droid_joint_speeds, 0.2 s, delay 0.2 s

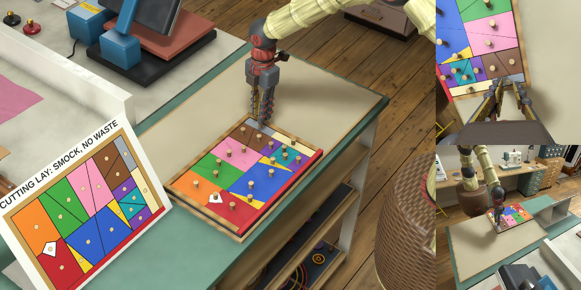R joints -10 16 32 85 -1 46 -74, 614 97 89, 0 -1 -100, 100 -10 0, 24. Torso joints 243. Base. Camera -300 1231 1354, 50 -52 -69, -73 -69 -1

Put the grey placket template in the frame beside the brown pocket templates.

[-0.22, -0.38, -0.06, 0.25, 0.00, 0.17, 0.23, 0.49, 0.000, 0.000, 0.000, 0.00]
